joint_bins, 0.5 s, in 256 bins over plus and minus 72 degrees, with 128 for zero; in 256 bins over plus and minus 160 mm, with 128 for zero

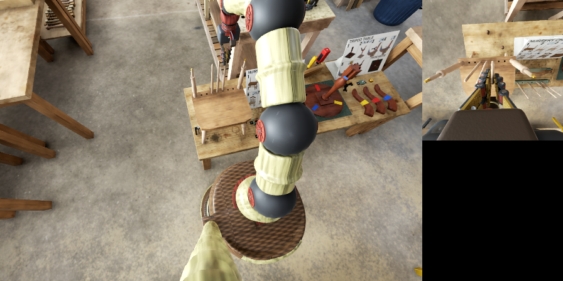R joints 5 32 23 69 1 56 -6, 726 -60 507, 0 1 -100, 0 -100 -1, 7. Torso joints 330. Base. Camera 36 178 1236, 35 -8 -93, -23 -97 0

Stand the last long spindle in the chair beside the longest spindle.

128 130 129 128 128 125 128 9 128 128 128 128
